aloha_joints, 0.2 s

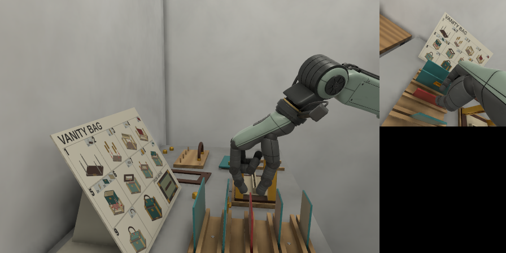R joints -34 35 70 -24 -77 41, 705 341 134, 1 0 -100, 99 -12 0, 6, tips 20 38 149, 21 73 150, 8 52 90, -13 48 80. Torso joints 728. Base. Camera 724 942 373, 18 -97 -18, -98 -19 -1
[-0.594, 0.606, 1.230, -0.421, -1.336, 0.712, 0.05, 0.020, 0.038, 0.149, 0.021, 0.073, 0.150, 0.008, 0.052, 0.090, -0.013, 0.048, 0.080, 0.728, 0.000, 0.000, 0.000]

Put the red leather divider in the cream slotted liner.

[-0.594, 0.603, 1.204, -0.424, -1.309, 0.724, 0.05, 0.020, 0.038, 0.148, 0.021, 0.074, 0.150, 0.008, 0.053, 0.090, -0.013, 0.048, 0.080, 0.728, 0.000, 0.000, 0.000]
